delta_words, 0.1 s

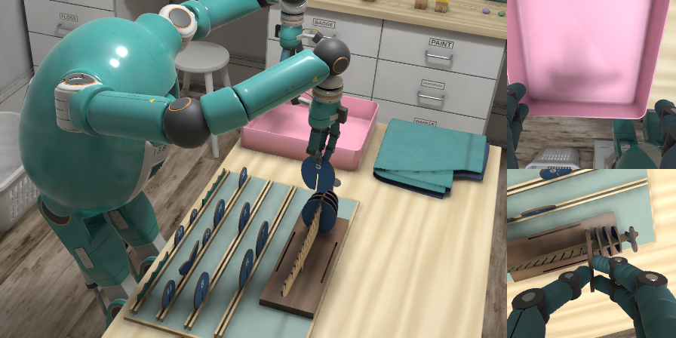R 172 822 1255, 0 100 6, 52 -6 85, 0, tips 0 -8 145, 12 7 147, -12 7 146. L 128 873 1728, 1 100 0, -34 0 -94, 126, tips 0 75 145, 12 -74 147, -12 -74 147. Base. Camera 1062, 2 57 82, 100 -4 0

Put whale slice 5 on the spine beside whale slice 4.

R right 6 down 9 near 19 ccw 11 tipright 1t500521488i500483491m500483492 L right 0 B500500500
